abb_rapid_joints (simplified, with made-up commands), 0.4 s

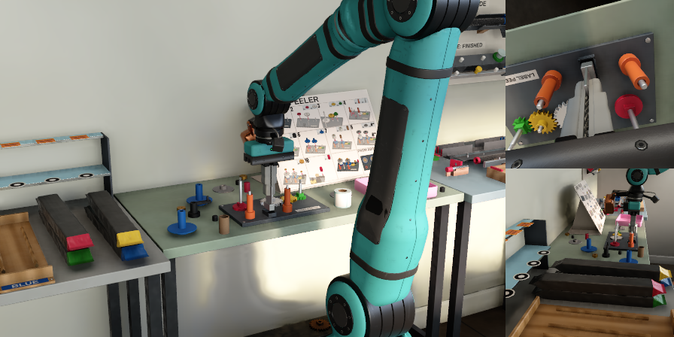R joints -20 -15 135 0 60 3, 426 132 73, 0 0 -100, -29 96 0, 2. Camera -1042 405 568, 95 -15 -28, -16 -99 -1
MoveAbsJ [-19.8,-15.1,135.1,-0.1,59.8,3.2], v10, fine, tool0;
g_MoveTo 1.8;

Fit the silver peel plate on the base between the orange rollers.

MoveAbsJ [-19.8,-14.8,135.5,-0.1,59.0,3.1], v10, fine, tool0;
g_MoveTo 0.5;
